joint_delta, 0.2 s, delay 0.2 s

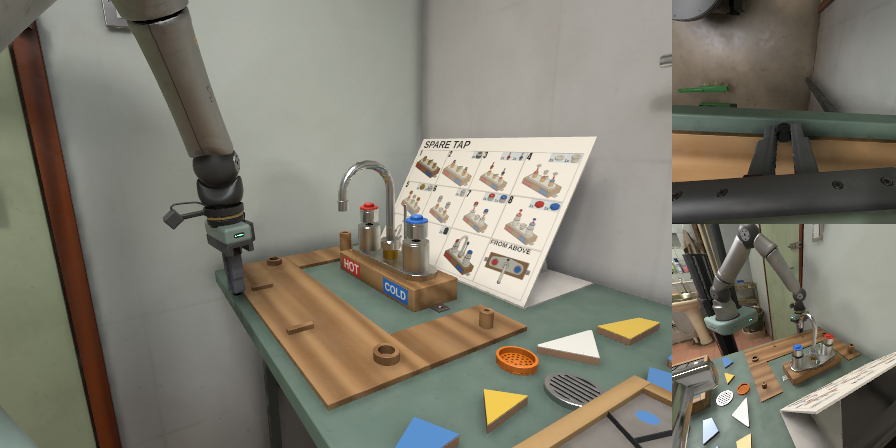R joints -18 40 7 106 -12 33 53, 515 195 21, 5 -2 -100, 34 94 0, 15. Torso joints 462. Base. Camera 76 -345 285, 80 56 -23, 56 -82 -4

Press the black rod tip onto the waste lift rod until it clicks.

R504478505500506523494493 B500500500
